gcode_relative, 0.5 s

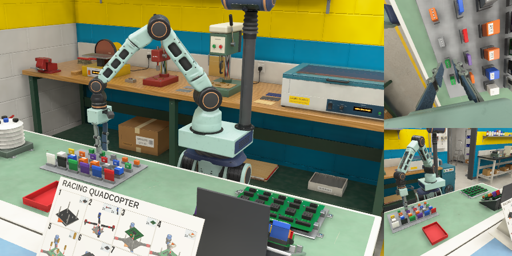R 293 -378 58, -1 1 -100, 100 1 -1, 28. Base. Camera 1628 828 744, -83 -47 -32, -50 87 2

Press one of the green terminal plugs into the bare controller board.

G91 G1 X0.5 Y-0.1 Z-12.5
